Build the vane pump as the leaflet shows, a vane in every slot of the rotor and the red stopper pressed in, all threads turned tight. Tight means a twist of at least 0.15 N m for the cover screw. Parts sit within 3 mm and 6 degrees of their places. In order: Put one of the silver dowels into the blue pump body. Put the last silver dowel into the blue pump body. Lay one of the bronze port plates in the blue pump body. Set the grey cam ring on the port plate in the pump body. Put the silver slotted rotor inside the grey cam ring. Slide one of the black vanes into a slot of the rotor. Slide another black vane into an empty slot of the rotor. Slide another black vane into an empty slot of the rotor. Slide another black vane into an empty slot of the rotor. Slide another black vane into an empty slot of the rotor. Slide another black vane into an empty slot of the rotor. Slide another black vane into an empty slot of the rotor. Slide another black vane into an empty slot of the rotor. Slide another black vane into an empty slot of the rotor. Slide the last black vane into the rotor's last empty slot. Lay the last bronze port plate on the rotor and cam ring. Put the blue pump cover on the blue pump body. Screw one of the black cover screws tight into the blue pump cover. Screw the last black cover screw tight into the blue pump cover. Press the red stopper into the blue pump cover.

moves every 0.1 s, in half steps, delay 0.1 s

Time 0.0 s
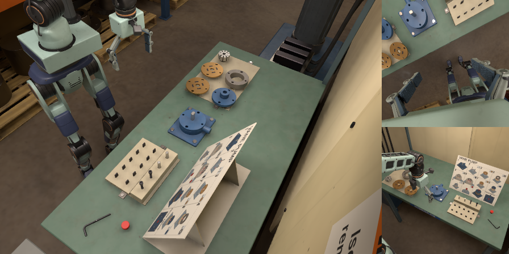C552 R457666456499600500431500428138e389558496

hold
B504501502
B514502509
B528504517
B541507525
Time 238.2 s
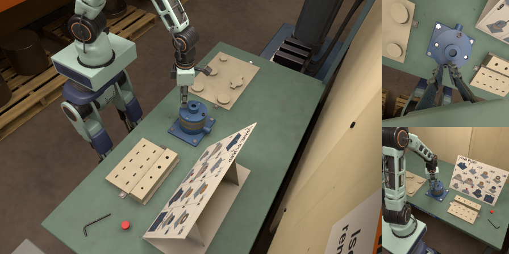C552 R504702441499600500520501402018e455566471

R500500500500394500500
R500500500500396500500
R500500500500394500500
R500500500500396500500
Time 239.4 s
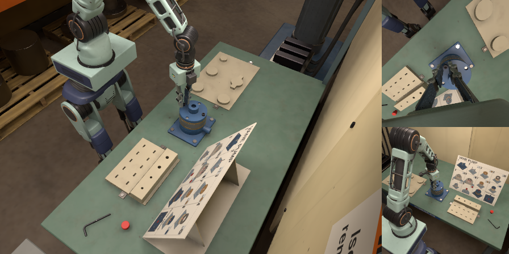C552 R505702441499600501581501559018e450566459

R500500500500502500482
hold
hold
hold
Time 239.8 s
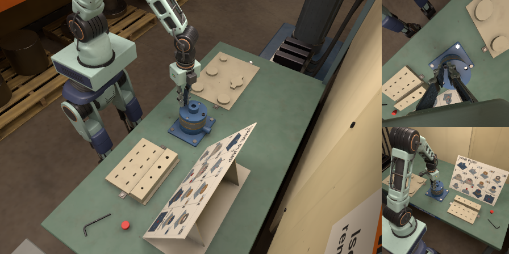C552 R505702441499600501581501558011e450566459

hold
hold
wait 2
R500500500500524500500
R500500500500552500500
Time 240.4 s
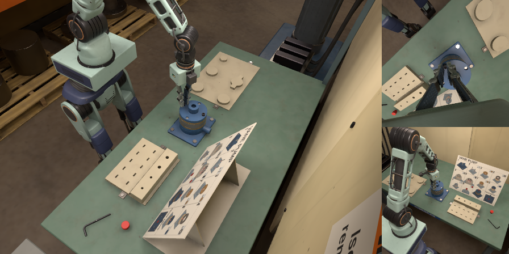C552 R505702441499600501581501558011e450566459

R500500500500578500500
R500500500498596501500
R500500500498602501500
R500500500500604500500
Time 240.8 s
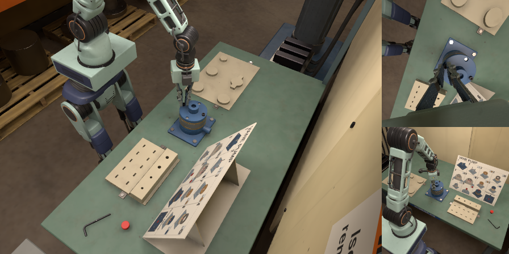C552 R505702441499600500600501498011e452566463

R499500498500606500500
R500500500498606501500
R500500500498608501500
R498500501500606500500e510502526
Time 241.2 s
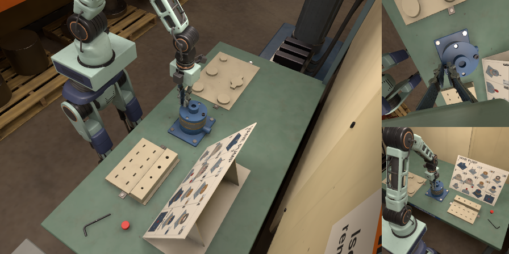C552 R505702441499600501575501434011e453566466

R498500501500604500500
R498500501500604500500
R498500501500606500500
R498500501500606500500
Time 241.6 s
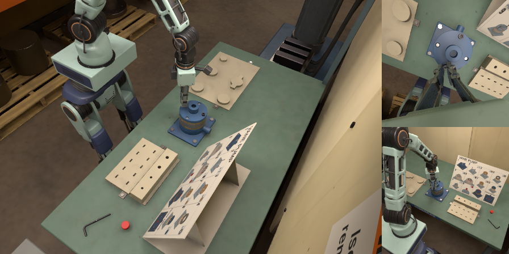C552 R505702441499600501495500400011e456566472

R498500501501604502500
R498500501501606502500
R498500501500606500500
R498500501500604500500e516506530
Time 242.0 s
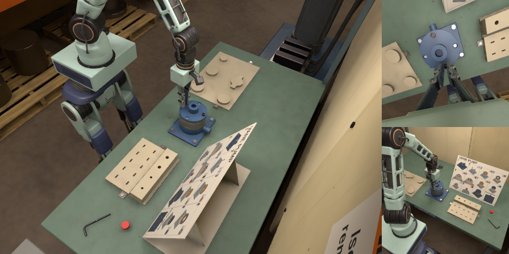C552 R505702441499600501432500427011e458567475

R499500503500604500500
R499500503501604502500
R499500503501606502500
R499500503501604502500
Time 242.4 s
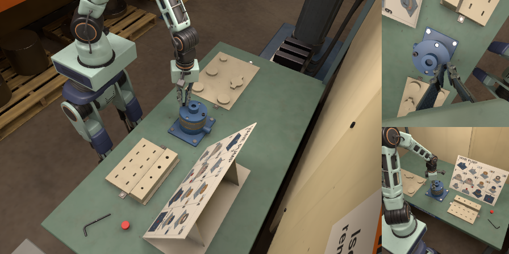C552 R505702441499600501400499508011e461568483

R499500503498606501500
R501500502498606501500
R501500502500606500500
R501500502500602500500e523520538
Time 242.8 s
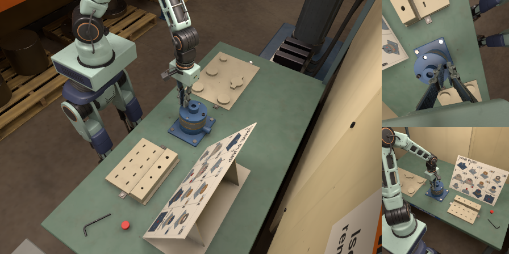C552 R504702441499600500428499570011e464570488

R501500502500584500500
R501500502500564500510
R500500500500534500507
R500500500500512500500
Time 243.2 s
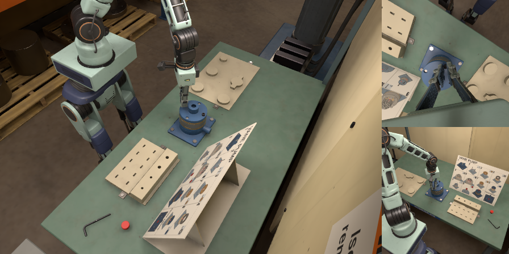C552 R504702441499600500485499599012e468573495

hold
R500500500500494500500
R500500500500474500500
R500500500500450500500
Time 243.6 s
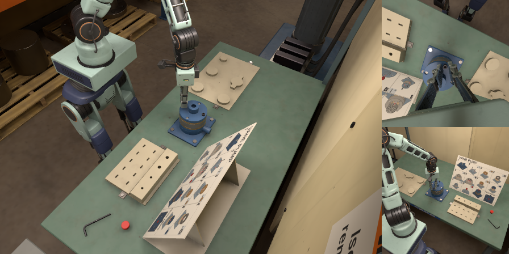C552 R504702441499600501489499599018e468573495

R500500500500424500500
R500500500500404500500
R499500498500396500500
R499500498500396500500
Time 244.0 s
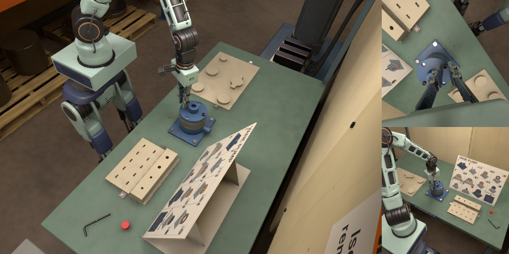C552 R504702441499600500440499580018e465571489

R500500500500396500500
R500500500500396500500
R500498500500394500500
R500498500500394500500
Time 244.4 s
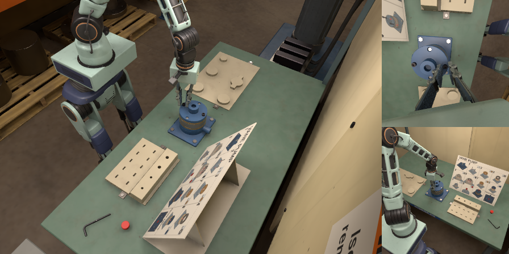C552 R504703441499600500401499513018e461568482

R500500500500394500500
R500502500500394500500
R500500500500396500500e491498482
R500498500500396500500
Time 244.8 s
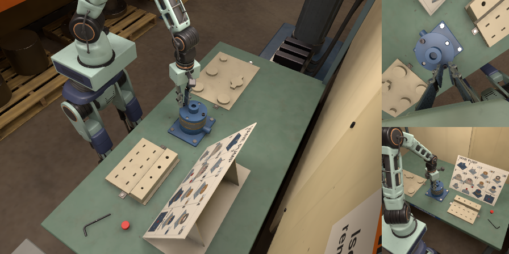C552 R504703441499600500429499430018e458566475

R501500502501394502500
R500500500501394502500
R500500500500396500500
R500500500502394499500
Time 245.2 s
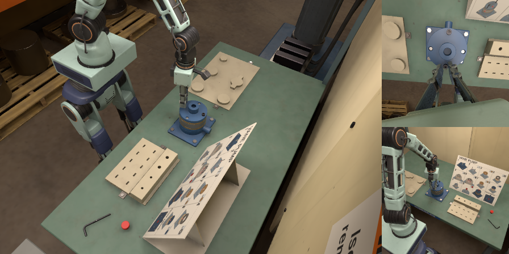C552 R505702441499600500500500400018e455566471

R500500500502394499500
R500500500500396500500
R500500500500394500500
R500500500500394500500
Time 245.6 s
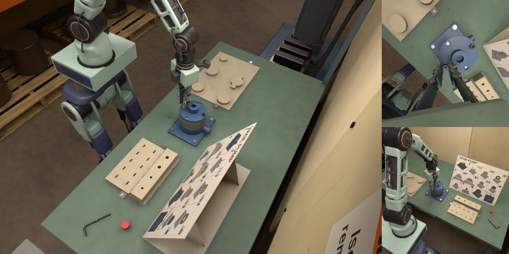C552 R505702441499600500564501423018e454566467

R500500500500394500500
R500500500500394500500
R500500500500396500500e494500485
R500500500500398500500
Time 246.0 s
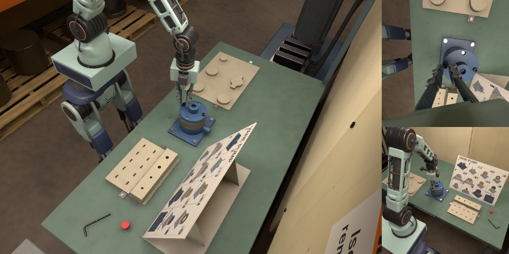C552 R505702441499600500600501493018e452566462

R500500500500414500500
R497500499500436500500
R500500500502466499500
hold
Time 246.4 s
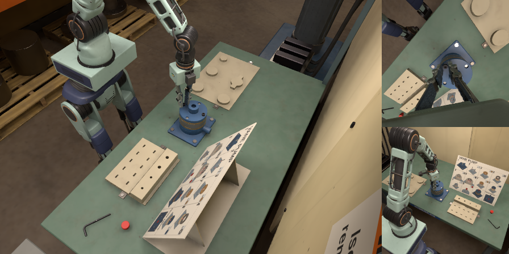C552 R504702441499600500582501557018e450566459

R500500500500500500500
R500500500500500500482
hold
hold
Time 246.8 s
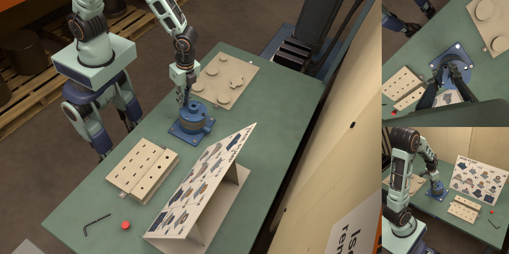C552 R505702441499600501581500559018e450566458

hold
hold
hold
hold
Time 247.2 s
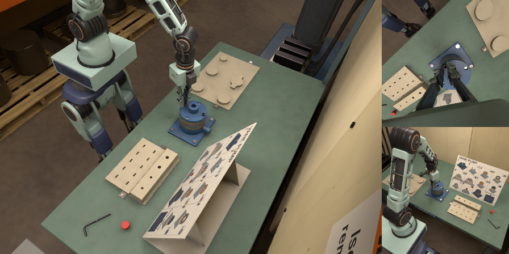C552 R505702441499600501581500558011e450566458

hold
hold
hold
R500500500500524500500
R500500500500552500500
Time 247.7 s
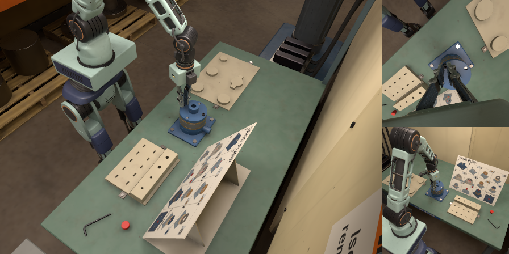C552 R505702441499600501582500557011e450566458

R500500500498578501500
R500500500498596501500
R500500500500604500500
R500500500500606500500
